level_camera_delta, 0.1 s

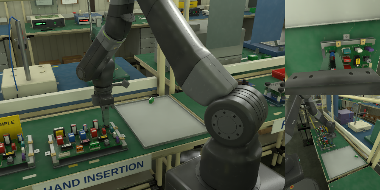R -148 532 925, 0 100 0, 39 0 -92, 14. Camera 588, 0 42 91, 100 1 0

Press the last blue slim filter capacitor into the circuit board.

R499507500500500500486
